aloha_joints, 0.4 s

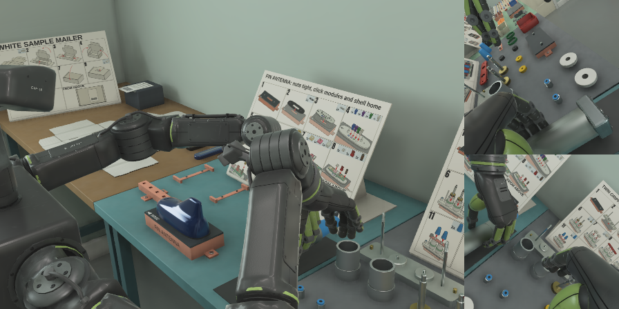R joints 108 80 -70 116 -87 89 -153, 400 -344 162, 0 1 -100, 98 18 0, 96, tips 15 -12 123, 21 106 124, 4 106 125, -13 107 122, -28 104 102. L joints 99 -7 -87 54 118 -67 -30, 473 -187 58, -9 2 -100, 0 100 2, 37, tips 15 -20 124, 22 -72 126, 4 -72 125, -12 -72 121, -28 -68 109. Torso joints 229. Base. Camera -121 -867 641, 53 75 -40, 80 -60 -6
[1.734, -0.118, -1.525, 0.949, 2.064, -1.175, -0.521, 0.38, 0.015, -0.020, 0.124, 0.022, -0.072, 0.126, 0.004, -0.072, 0.125, -0.012, -0.072, 0.121, -0.028, -0.068, 0.109, 1.891, 1.402, -1.219, 2.029, -1.514, 1.559, -2.662, 1.00, 0.015, -0.012, 0.123, 0.021, 0.106, 0.124, 0.004, 0.106, 0.125, -0.013, 0.107, 0.122, -0.028, 0.104, 0.102, 0.229, 0.000, 0.000, 0.000]

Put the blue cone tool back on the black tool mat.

[1.734, -0.113, -1.531, 0.961, 2.070, -1.164, -0.523, 0.23, 0.018, -0.063, 0.106, 0.020, -0.047, 0.117, 0.005, -0.059, 0.121, -0.011, -0.066, 0.121, -0.027, -0.067, 0.109, 1.892, 1.401, -1.219, 2.029, -1.513, 1.559, -2.663, 1.00, 0.015, -0.012, 0.123, 0.021, 0.106, 0.124, 0.004, 0.106, 0.125, -0.013, 0.107, 0.122, -0.028, 0.104, 0.102, 0.229, 0.000, 0.000, 0.000]
